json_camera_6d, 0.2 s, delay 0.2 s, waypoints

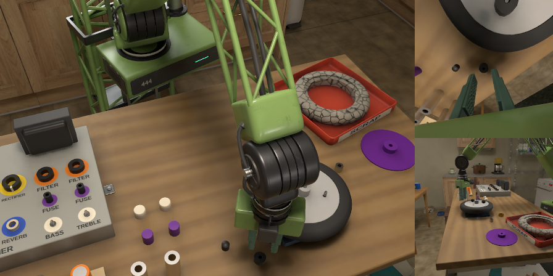R 103 202 793, 0 68 73, 99 12 -11, 31. Base. Camera 769, 0 -68 -73
{"arm": {"position": [0.103, 0.202, 0.793], "rotation": [0.165, -0.719, 0.675, 0.986, 0.121, -0.111], "gripper": 0.031}, "base": [0.000, 0.000, 0.000]}

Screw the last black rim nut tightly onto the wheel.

{"arm": {"position": [0.102, 0.207, 0.796], "rotation": [-0.157, -0.721, 0.675, 0.988, -0.113, 0.108], "gripper": 0.031}, "base": [0.000, 0.000, 0.000]}
